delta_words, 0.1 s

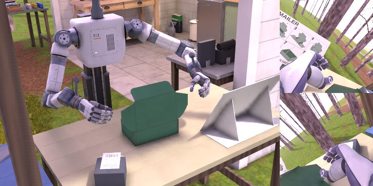R -170 675 1349, 94 31 12, 13 0 -99, 28, tips 15 26 124, 21 68 125, 4 69 125, -13 69 121, -28 71 109. L 243 661 1514, -53 31 -79, -82 6 57, 29, tips 15 -25 124, 21 -69 125, 4 -69 125, -13 -69 122, -27 -71 109. Base. Camera 880, -2 40 92, 100 5 0

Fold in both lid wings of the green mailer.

R down 1t500500500i500500500m500500500r500500500l500500500 L left 6 down 9 away 3 tipaway 2 cw 2 tipleft 1 close 1i500500500m500501500r500500500l500500500 B500500500
